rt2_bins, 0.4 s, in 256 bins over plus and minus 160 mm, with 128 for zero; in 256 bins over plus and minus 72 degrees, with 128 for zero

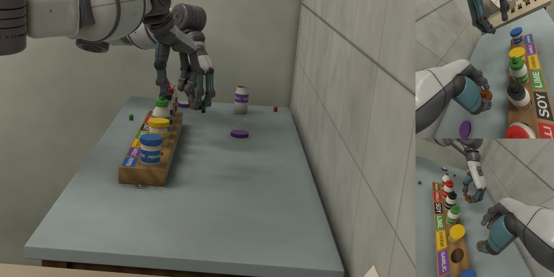R 678 69 216, 0 0 -100, 56 83 0, 46, tips 21 25 153, 34 91 154, 9 91 155. L 689 297 129, 0 1 -100, -66 75 1, 28, tips 22 -33 153, 34 -81 155, 9 -82 154. Base. Camera 1040 -1432 554, -17 94 -29, 98 20 7

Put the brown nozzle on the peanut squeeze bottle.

0 128 128 128 128 128 128 157 128 128 128 128 128 128 128 128 128 91 173 166 131 132 115 227 128 127 128 128 129 128 128 129 128 128 128 128
